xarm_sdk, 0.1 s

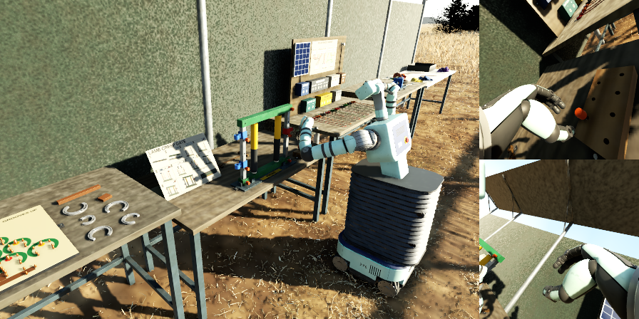R 376 -331 466, 56 69 -47, 39 27 88, 33, tips 13 16 104, 20 62 105, 5 62 105. L 633 69 128, 7 -5 -100, -88 48 -8, 33, tips 13 -17 104, 20 -62 105, 6 -62 105. Base. Camera -468 1794 883, 64 -65 -41, -71 -70 -2
right.set_servo_cartesian([375.9, -331.4, 466.2, 117.9, -6.8, 137.3])
right.set_gripper_position(348)
right.move_thumb(12.8, 16.1, 104.2)
right.move_index(19.9, 61.7, 104.8)
right.move_middle(5.2, 61.7, 104.9)
left.set_servo_cartesian([632.7, 69.2, 127.6, -175.4, -0.5, -118.6])
left.set_gripper_position(344)
left.move_thumb(12.7, -16.8, 104.5)
left.move_index(20.3, -61.9, 105.3)
left.move_middle(5.8, -62.1, 105.3)
base.move(0.0, 0.0, 0.0)

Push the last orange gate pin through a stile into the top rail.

right.set_servo_cartesian([375.9, -331.7, 466.1, 117.9, -6.8, 137.4])
right.set_gripper_position(349)
right.move_thumb(13.0, 16.1, 104.2)
right.move_index(19.9, 61.3, 104.7)
right.move_middle(5.1, 61.2, 104.9)
left.set_servo_cartesian([644.9, 47.9, 119.8, -179.6, -0.3, -119.1])
left.set_gripper_position(345)
left.move_thumb(12.7, -16.9, 104.5)
left.move_index(20.3, -61.2, 105.3)
base.move(0.0, 0.1, 0.0)
